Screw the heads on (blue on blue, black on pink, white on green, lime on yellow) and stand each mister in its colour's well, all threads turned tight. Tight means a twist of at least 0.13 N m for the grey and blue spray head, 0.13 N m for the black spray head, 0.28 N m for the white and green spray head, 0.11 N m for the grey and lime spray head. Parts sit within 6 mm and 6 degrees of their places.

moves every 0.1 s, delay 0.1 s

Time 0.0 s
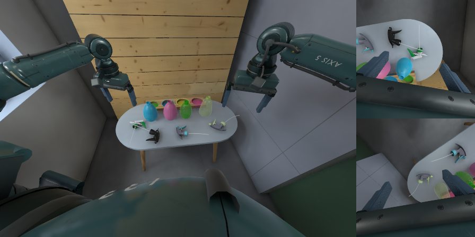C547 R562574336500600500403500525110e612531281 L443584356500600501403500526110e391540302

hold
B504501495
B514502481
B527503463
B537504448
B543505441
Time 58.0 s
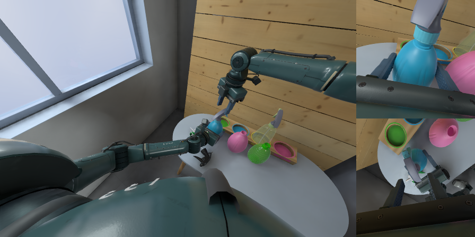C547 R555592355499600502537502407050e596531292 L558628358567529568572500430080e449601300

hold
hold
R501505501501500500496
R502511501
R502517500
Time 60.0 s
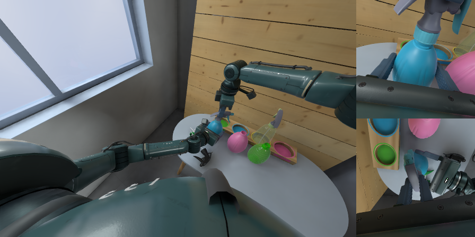C547 R555602356501600500455500410016e594534293 L558629358567530568572500430080e449601300

R499500501501557500500
R500500501501556500500e499495500
R500500501501556500500
R500500501501556500500
R500500501501556500500e500494499
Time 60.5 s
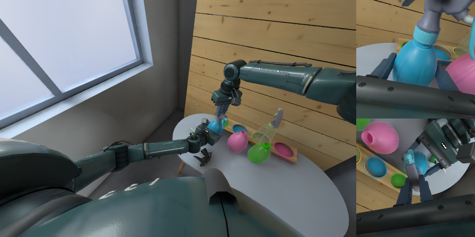C547 R555602355500600499400500497016e593532294 L558628358567530568572500430080e449601300

R501500502501557500500
R501500502501557500500
R501500501501556499500
R501500501501557499500e499492499
R501500501502557499500
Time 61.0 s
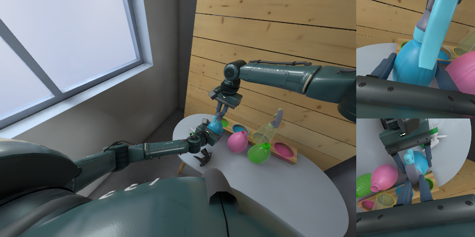C547 R555603356500600498449501586016e592530294 L558628358567529568571501430080e450601300

R501500501502557499500
R501500501501557500500e500494499
R501500501501556500500
R501500500501553500510
R501500500501532500500
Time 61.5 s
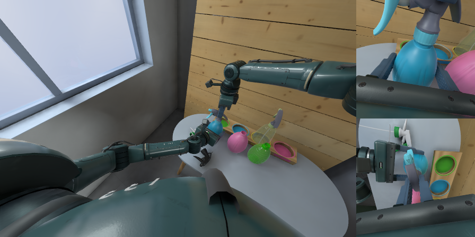C547 R555603356499600499551501586016e591528294 L558629358567529568571501430080e450601300

R501499500501511500500
R500500500
R500499500500500500520
R500491500e498492499
R500482501500498500500
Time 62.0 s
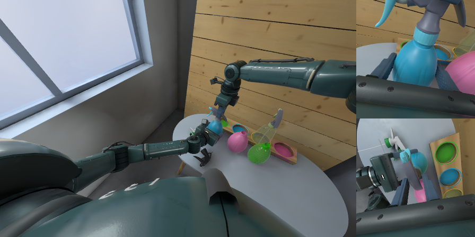C547 R555602356499600500567501575039e591526293 L558629358567529568572500430080e449601300

R500479500500486500500
R500481500500472500500
R500488500500458500500
R500495500500449500500e501502501
R500499500500445500500e501503501
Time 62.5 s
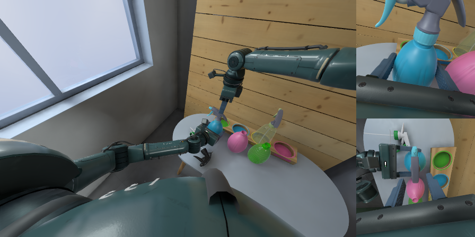C547 R555593356499600500522500597046e592524292 L558628358567529568572500430080e449601300

R500500500500444500500
R500501500500443500500
R500500500500443500500e501504500
R500500500500443500500
R500500500500444500500
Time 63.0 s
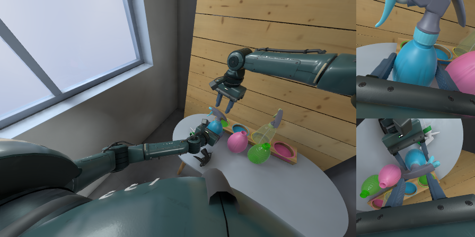C547 R555593356500600500426500567046e593527293 L558628358567529568572500430080e449601300

R500501500500443500500e500503501
R500500500500444500500
R500499500500444500500
R501500500500443500500
R500501500500444499500e500501500
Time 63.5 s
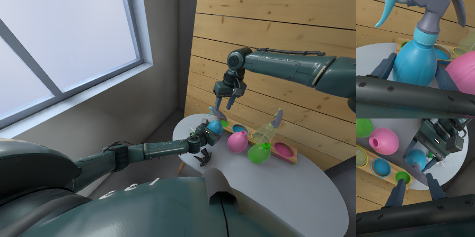C547 R555593356500600500406500466046e594530293 L558628358567529568572500430080e449601300

R500500500500444500500
R499499500500443500500
R500501500500443500500
R500501500500443500500e501503500
R500500500500443500500
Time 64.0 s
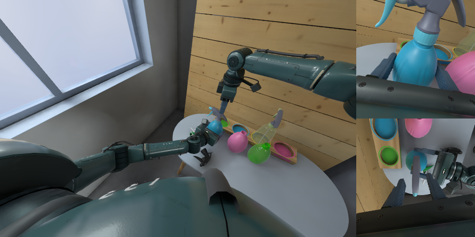C547 R555593356500600500485500401046e595532293 L558628358567529568572500430080e449601300

R500499500500444500500e500500500
R500500500500444500500
R500500501500443500500
R500501500500444500500e500503501
R500500500500444500500
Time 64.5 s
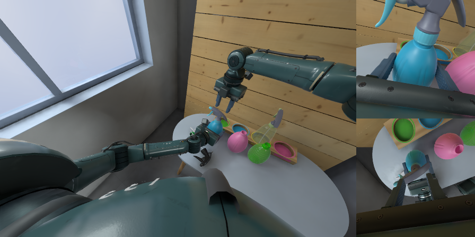C547 R555593356500600500580500440046e595533293 L558628358567529568572500430080e449601300

R500500500500443500500
R500504500500443500500e501502499
R500507500500448500500
R500512500500468500500
R500518500500488500494
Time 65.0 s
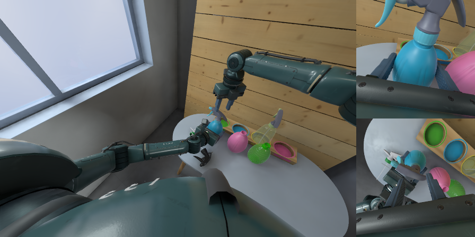C547 R555595356500600500594500534046e595535293 L558628358567529568572500430080e449601300

R500519500
R500516500500500500460
R500509500
R500503500
hold
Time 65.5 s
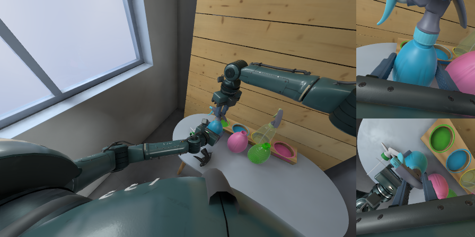C547 R555602356500600500592500539019e595539293 L558628358567529568572500430080e449601300

hold
hold
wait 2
R500500500500523500500
R500501500500545500500e500496499
R500501500500552500500
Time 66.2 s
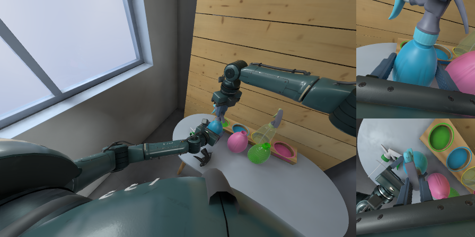C547 R555602356500600500599500516016e595538293 L558628358567529568571500430080e449601300

R500501501501552500500
R500501500501553500500
R500501500501553500500e501497499
R500501501501553501500
R500500501501553501500
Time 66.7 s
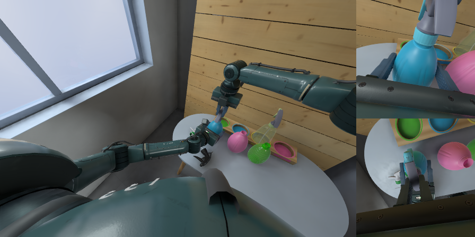C547 R555603356501600500567499426016e594538293 L558628358567529569571501430080e449601300

R500500501501553500500e500498500
R500500500501552500500
R500500501501553500500e500497500
R500501501501553500500
R500500501501552500500e500497500
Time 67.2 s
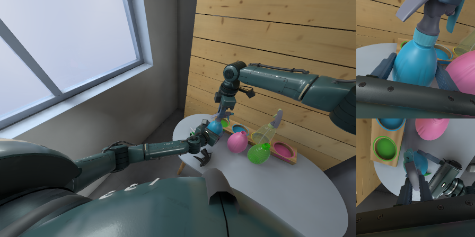C547 R555604356501600499473499404016e594538293 L558629358567529569572501430080e450601299

R501500500501552500500
R501500501501554500500e500496500
R500500501501554499500
R500500501501552499500
R500500500501553499500e501497499
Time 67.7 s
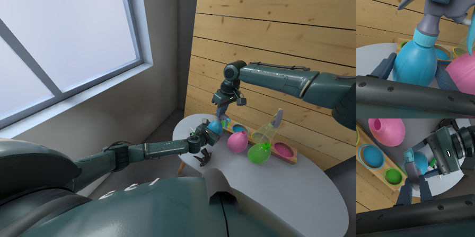C547 R555603356500600498404500471016e593536294 L558628358567529568572500430080e449601300

R501500500501553500500
R501500501501550500500e501495499
R500501501501539499500
R500500501501528499500
R500500500501523499500
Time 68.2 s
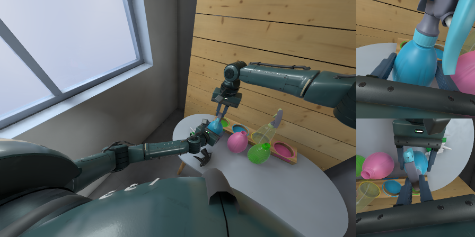C547 R555603356500600498416501554016e593534294 L558629358567529568572500430080e449601300

R501500501501522500500
R501500501501521500500
R500500501501521499500e499496500
R500500500501521499500
R500500500501520500500
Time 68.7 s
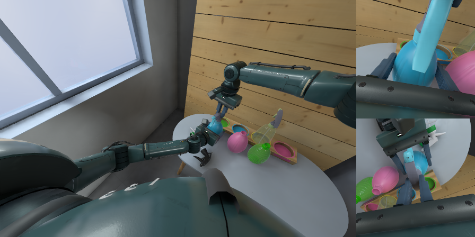C547 R555603356500600499444501583016e593534294 L558629358567529568571500430080e449601300

R500500501501516500500
R500500501501511500500
R500500501501508500500
R500500500500498500500 L500500500500499500500
hold
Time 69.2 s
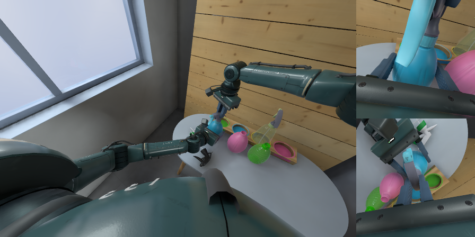C547 R555603356499600500461500592016e594534293 L558629358568529567570500429080e449600300

hold
hold
hold
L500500500500501500521
hold
hold
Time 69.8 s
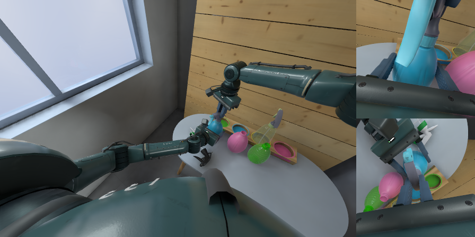C547 R555603356499600500459500591016e594534293 L558629358567529568571500430086e449601300

hold
hold
hold
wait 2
L498499499
L494497494
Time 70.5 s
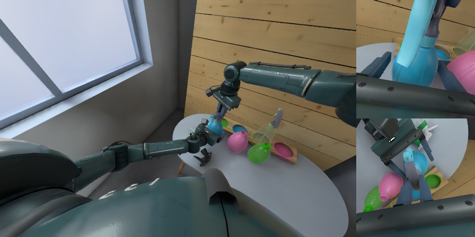C547 R555603356499600499458500591016e593534293 L558628358568529568571500429101e449601300

L488495487
L478489481500501500500
R500499500 L469484478501504499500
R500496500 L461478478501509499500
R502492501 L455472482501514498500
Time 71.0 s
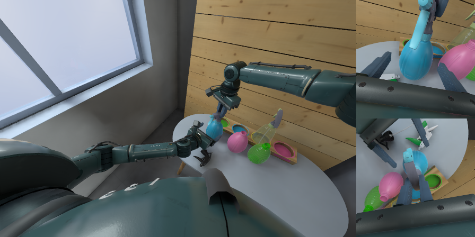C547 R555603356499600499458500591016e593534293 L544621348572528563566500425101e430598299

R505487502500499500500 L452467488502518496500
R511485505500498500500 L452467492502520496500
R520485509500497500500 L456469496502519496500
R528488512500496500500 L463474497502517496500
R534494515500495500500 L475482498502512497500
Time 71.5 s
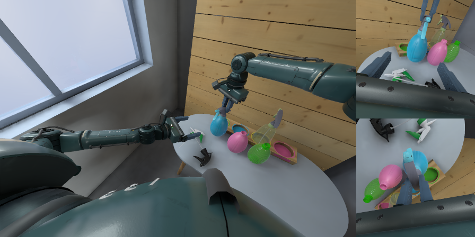C547 R563595360499600499454500589016e595532292 L519605343591521536537499407101e400577298

R539498515500494499500 L485488499501507498500
R541499511500494499500 L493494499
R541499507500495500500e505501497 L498498500501501500500
R540500502500495500500e509501495
R539499498500495499500e511499494 L500500501500500500500
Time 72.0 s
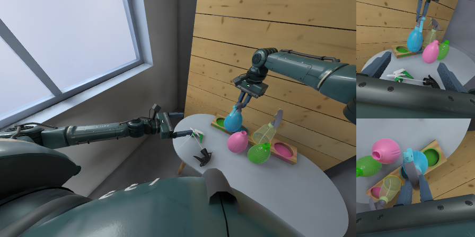C547 R585595365499600499445500584016e597534291 L515602343593520531531500405101e397573297

R531500496500496500500
R524499496500498500500
R515500497
R508500499
hold
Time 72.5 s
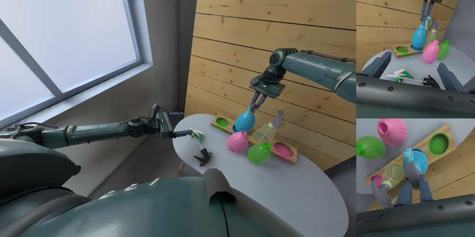C547 R597594363500600499442501581016e601534289 L515602343593520531531500405101e397573297

R500500500500499500500
hold
hold
R500502500
R501506501
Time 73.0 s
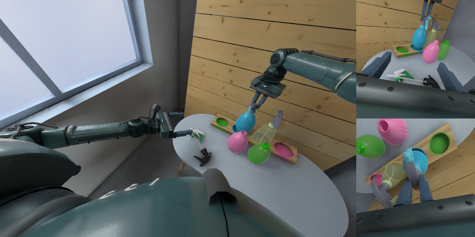C547 R597595363500600499441501581016e602534289 L515602343593520531531500405101e397573297

R501510501
R500513501
R500513501
R500512500
R500508500
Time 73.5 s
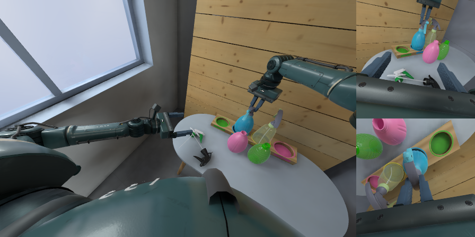C547 R597601364500600499441501581016e601538290 L515602343593520531531500405101e397573297

R500504500
hold
R500504500 L500501500
hold
hold
R500500500
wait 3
R500501500500500500511
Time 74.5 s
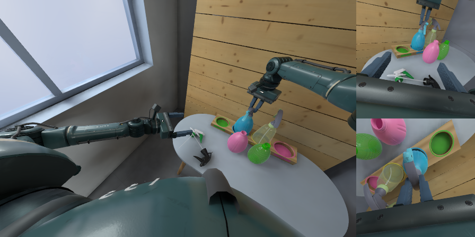C547 R597602364500600499441501581016e601538290 L515602343593520531531500405101e397573297

hold
hold
hold
R500499500500500500511
R500497500
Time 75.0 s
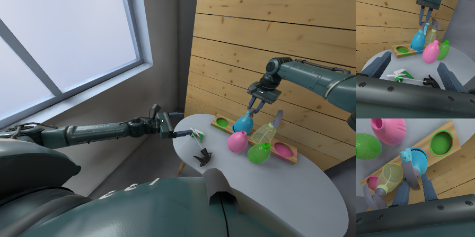C547 R597602364500600499441501581031e601538290 L515602343593520531531500405101e397573297

R500494500
R499488499500497499500
R496481497500493498512
R492478494500485497500
R488481492500477495500
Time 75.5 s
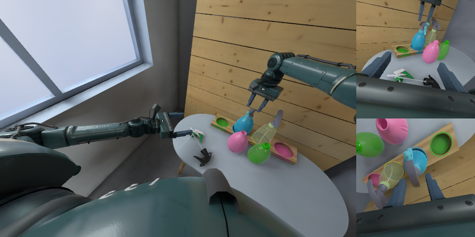C547 R596595363502600499435502576050e603533288 L515602343593520531531500405101e397573297

R485488489500470494500
R481495487499464493500e507486493
R480499487499462492500
R479499487499461492500
R480500486498461492500
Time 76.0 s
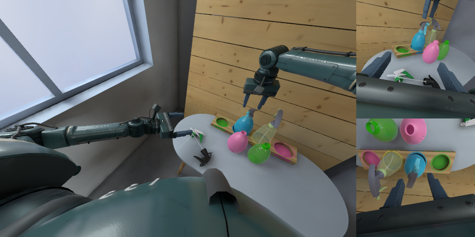C547 R586591356515599504403514522050e607527285 L515602343593520531531500405101e397573297

R479500487498461492500
R478500488497461493500e501492497
R479499488497461493500
R480501488497461492500
R480504489498461492500
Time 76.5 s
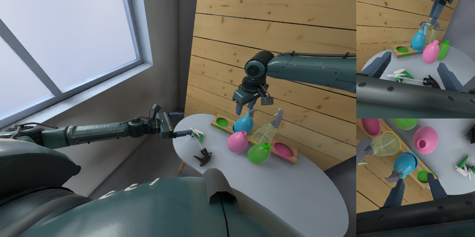C547 R575591349523596515418527450050e608524283 L515602343593520531531500405101e397573297

R481509490498462492500e500496499
R483513490498461492500
R484516491498461492500
R485518492498462492500
R484519493499461491500
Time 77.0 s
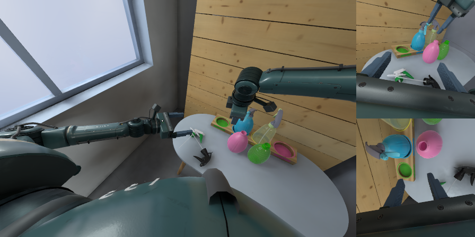C547 R565597343522593529478533408050e609525283 L515602343593520531531500405101e397573297

R484519493500461491500e501502500
R484519492500461491500e499501501
R483519492501461491500e501503500
R483519492502461491500e500506501
R483519492503462490500e500503501
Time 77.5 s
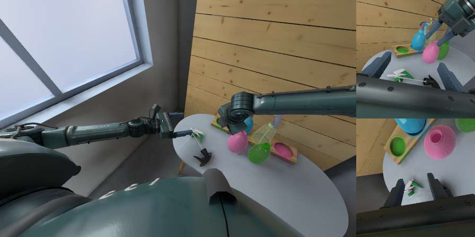C547 R556608339511590542552531420050e609527283 L515602343593520531531500405101e397573297

R483519492504462490500
R483519492505461490500
R483519491506461490500
R482519491507462490500e503516500
R482519491508463490500e504522499
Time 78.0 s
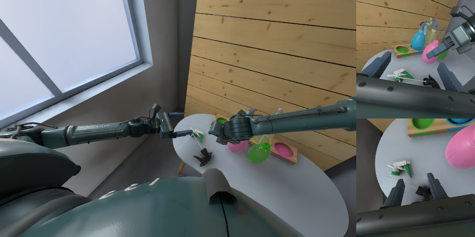C547 R547618335493585553596520481050e609531284 L515602343593520531531500405101e397573297

R483519491510464490500e506525497
R485519492509469492500e504521498
R487518493508475494500e504518497
R491515495506482495500e503519497
R495511497504489497500e503514497
